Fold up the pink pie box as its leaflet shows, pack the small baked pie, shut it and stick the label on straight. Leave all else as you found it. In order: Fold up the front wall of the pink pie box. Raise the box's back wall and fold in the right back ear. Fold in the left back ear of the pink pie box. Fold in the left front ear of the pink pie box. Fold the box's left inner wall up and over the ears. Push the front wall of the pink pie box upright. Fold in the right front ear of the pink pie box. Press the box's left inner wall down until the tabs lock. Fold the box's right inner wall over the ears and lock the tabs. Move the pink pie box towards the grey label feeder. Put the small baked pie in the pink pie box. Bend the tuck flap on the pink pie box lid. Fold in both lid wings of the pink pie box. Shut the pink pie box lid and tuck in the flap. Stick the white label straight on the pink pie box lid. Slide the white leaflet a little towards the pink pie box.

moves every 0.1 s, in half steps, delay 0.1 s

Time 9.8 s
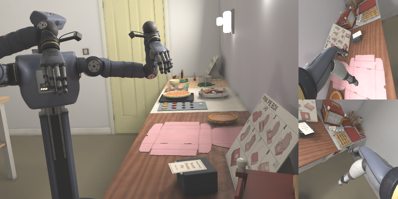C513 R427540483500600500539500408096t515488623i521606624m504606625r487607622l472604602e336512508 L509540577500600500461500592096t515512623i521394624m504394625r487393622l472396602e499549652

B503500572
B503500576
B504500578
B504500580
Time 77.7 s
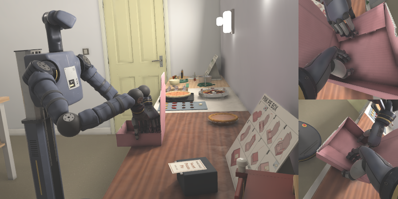C513 R480617570498599486513514598048t515515624i521577625m504579626r488578621l472580609e419580507 L493624605499600505465495594031t515474625i522427626m504429626r487432622l472430609e445599688

Li500490501m500501501
Rt500502500m500497500 Li500494501
Rt500503500i500499500m500499500r500495500l500495500 Li500497500m500501500
Rt501508500i500497500m500498500 Li500500501
Li500502501m500501500
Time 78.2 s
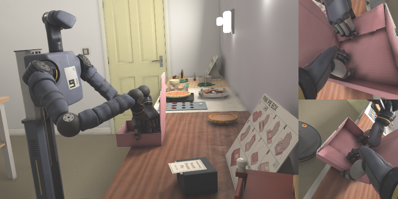C513 R480617569498599486513514598048t515514624i521577625m504578625r488577621l472579609e419580507 L493624605499600504465496594032t515474625i521422627m504431627r487432622l472430609e445599688

R503506497i500497500r500498500l500498500 Li500504501m500501500
R501510496t500508499m500497499 Li500505500m500501499
R500514494i500496499m500496499r500499500 Li500507499m500501499
R501518493i500495499m500496499r500499500l500499500 L497534509i500508499
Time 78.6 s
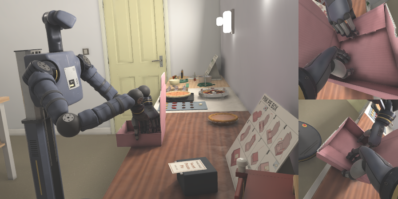C513 R480618569498599486513514598045t515517624i521576625m504579625r488572621l473574609e418580506 L493624604499600503465497594031t515474625i521424627m504432626r487432622l472430609e445599688

R501520493 Li500510499
R501520496m500497500l500499500 Li500510499
R501520496503500500500t501504500i500496500m500497500r500499500l500498500 Li500512499
R503522497t501504500i500496500r500499500 Li500511499
